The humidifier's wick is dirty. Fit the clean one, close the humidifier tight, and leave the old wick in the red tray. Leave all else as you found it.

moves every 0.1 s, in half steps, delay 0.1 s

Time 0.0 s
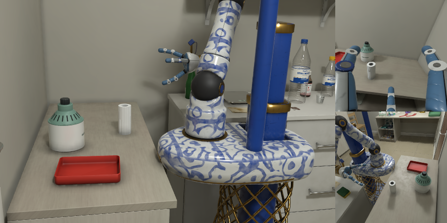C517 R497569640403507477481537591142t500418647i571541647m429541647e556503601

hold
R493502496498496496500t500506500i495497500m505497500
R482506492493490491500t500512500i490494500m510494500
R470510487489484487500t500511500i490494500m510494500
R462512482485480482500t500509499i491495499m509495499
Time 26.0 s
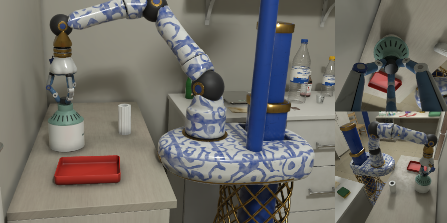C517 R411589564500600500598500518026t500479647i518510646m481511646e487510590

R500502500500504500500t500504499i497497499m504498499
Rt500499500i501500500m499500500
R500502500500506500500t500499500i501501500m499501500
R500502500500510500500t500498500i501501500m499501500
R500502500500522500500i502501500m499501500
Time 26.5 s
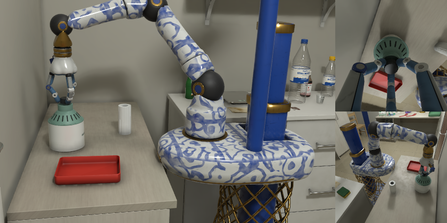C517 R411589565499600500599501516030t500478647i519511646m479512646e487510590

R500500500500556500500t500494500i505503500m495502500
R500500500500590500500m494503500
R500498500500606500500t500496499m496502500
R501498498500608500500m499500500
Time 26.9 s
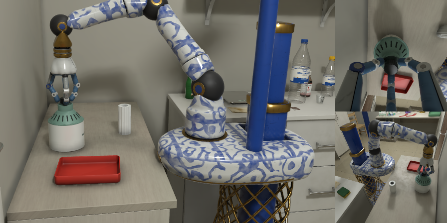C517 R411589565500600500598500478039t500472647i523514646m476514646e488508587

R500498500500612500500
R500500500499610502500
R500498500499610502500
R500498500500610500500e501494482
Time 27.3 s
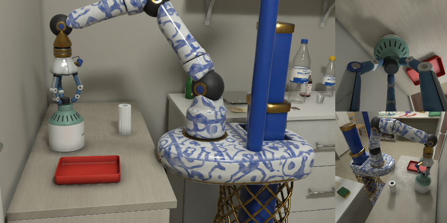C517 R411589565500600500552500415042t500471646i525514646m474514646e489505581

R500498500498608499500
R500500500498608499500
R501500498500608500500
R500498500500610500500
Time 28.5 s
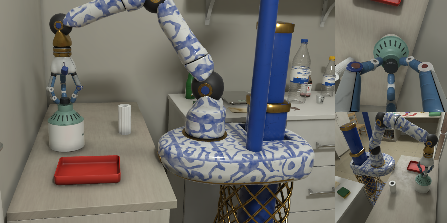C517 R411589565500600500407500537042t500471646i525514646m474514646e489502566

R500500500500610500500
R500500500500610500500
R501498498500610500500e502498489
R500498500500602500500
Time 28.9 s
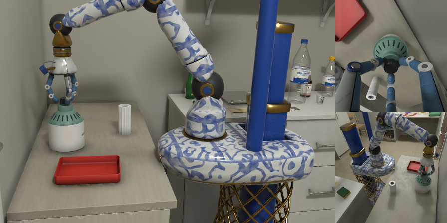C517 R411589565500600500453500588042t500471646i525514646m474514646e489502563

R500500500499566502500
R500500500499524502500
R502500501500504500500
hold
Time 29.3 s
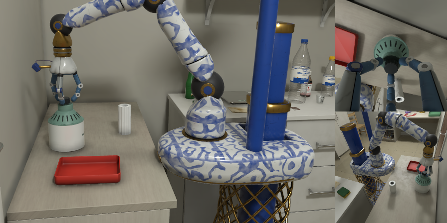C517 R411589564500600500500500600042t500471646i525514646m474514646e489501562

hold
Rt500502500i498499500m502499500
Rt500504500i496498500m504498500
R499498502500498500500t500504500i496498500m504498500
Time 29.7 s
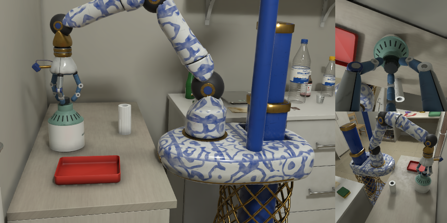C517 R411589565500600500500500600040t500472646i524514646m475514646e489501562

R499498502500496500500t500504500i496497500m504498500
R500500500500494500500t500504500i496497500m504498500
R500500500500492500500t500504500i496497500m504498500
R502500501500488500500t500499500i496498500m504498500
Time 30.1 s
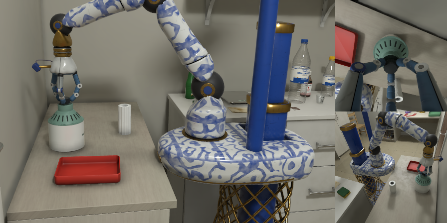C517 R411589565500600500497500600030t500477646i519511647m480511647e489501562

R502502501500480500500t500503499i496498498m504498498
R500502500500466500500t500508497i490494495m510495495
R500502500500438500500t500514494i485491491m515492492
R500502500502410501500i484491491
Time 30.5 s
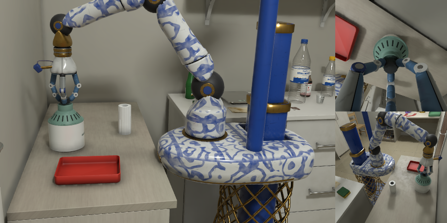C517 R411589565500600500477500597027t500477646i518510646m481510646e489501563

R500502500502396501500i485491492
R502500501500394500500
R502502501501394498500
R502502501501394498500m514491493
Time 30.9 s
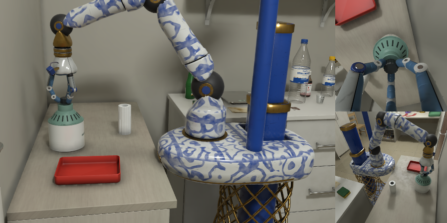C517 R411589565500600500417500556026t500478646i518510646m482511646e489501565

R501502503500394500500
R501502503500394500500
R501502503500394500500
R501504503501396498500
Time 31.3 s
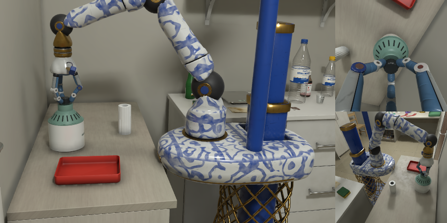C517 R411589564500600500402499483026t500479646i518510646m482511646e489502569

R501504503503394499500
R501502503502394501500
R501504503500394500500
R501504503501394498500
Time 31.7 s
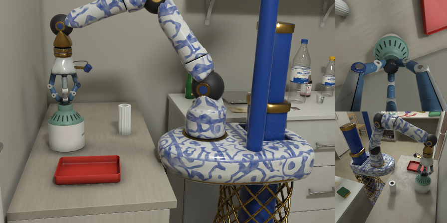C517 R411589564499600500441499419026t500479645i518511646m482511646e489502572

R499504502501394498500
R499504502500394500500
R501504503500394500500
R501504503502394501500
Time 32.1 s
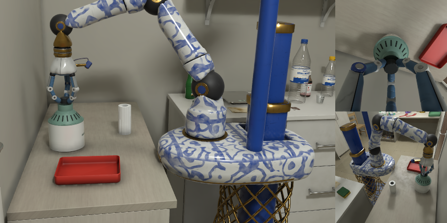C517 R411589564500600499524499403026t500479645i518511646m482511646e489504578

R499502502502394501500
R499504502501392498500
R499504502501394498500
R499504502500396500500
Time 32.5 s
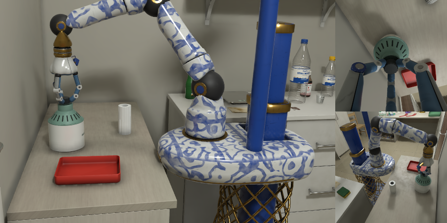C517 R411589564500600500580500440026t500479645i518510646m482511646e489505581

R499504502500394500500
R499502502500400500500
R499502502500438500500
R499504502500476500500
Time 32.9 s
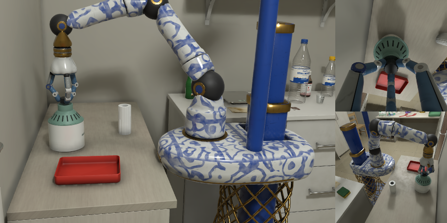C517 R411589565500600500600500507026t500479645i518510646m482511646e488508586

Ri485489492
hold
R499502502
R499498502
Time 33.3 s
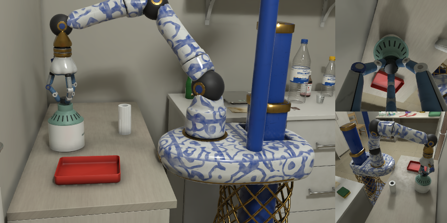C517 R411589565500600500599500512026t500479645i518510646m482511646e488508587

R500494500
R500486500
R499482502
R500488500
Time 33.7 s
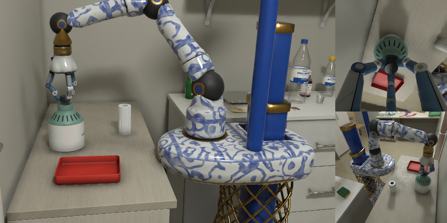C517 R411587565500600500599500511026t500478646i518510646m482511646e488508587

hold
hold
hold
R503482507500504500500
R505466515500508500500
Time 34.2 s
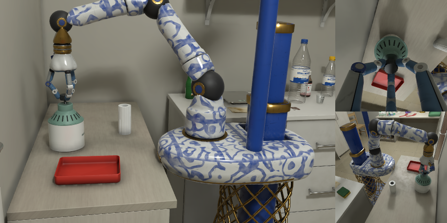C517 R411586565500600500599500511026t500478646i518510646m482511646e489507586

R514474536500516500500
R518496555500526500500
R522512564500532500500
R522522562500536500500
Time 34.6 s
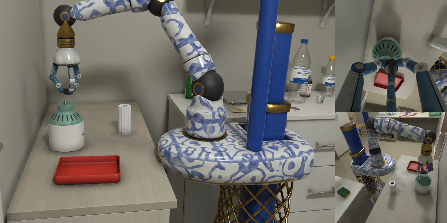C517 R414582573499600500600500496026t500478646i518509646m482511646e494504588

R519530558501538498500i484491492m513490493
R518532552501538498500
R515534549500538500500
R517534545500538500500
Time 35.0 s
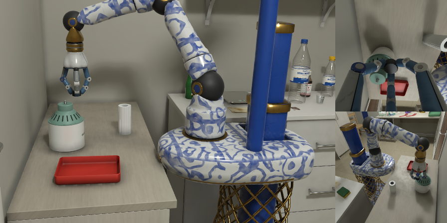C517 R418589585500600500595500469026t500478646i518510646m482510646e497504591

R515536541500536500500
R514538539502538501500
R513540538502538501500
R513542538500538500500
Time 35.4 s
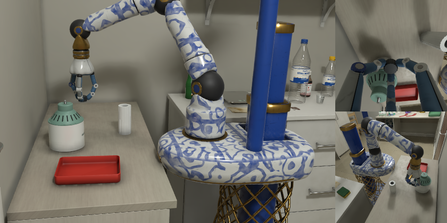C517 R421596593500600500585500448026t500478646i518510646m482510646e498504592

R512546535500536500500
R511550532500538500500
R510554529502538501500
R509560528502538501500
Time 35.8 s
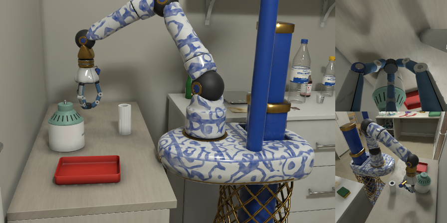C517 R424607601500600500565500424026t500478646i518510646m482510646e496507595

R509570524500536500500
R505578519500534500500
R503572511502524501500
R502560504502514501500
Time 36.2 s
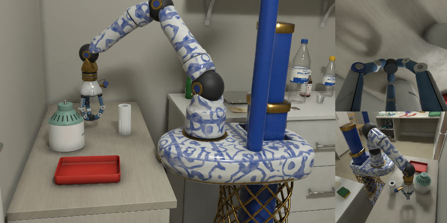C517 R425620605501600500546499411026t500478646i518510646m482510646e492511598

R502542501
R500526500
R498512499
hold
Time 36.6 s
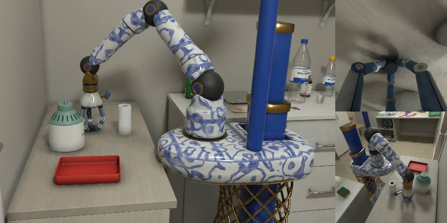C517 R425630606500600500540500408026t500478646i518510646m482510646e488515599

hold
Rt500509497i489493495m511493495
R500500500500498500500t500503499i496497498m504498498
Rt500499500i501500500m499500500
Ri501501500m499500500
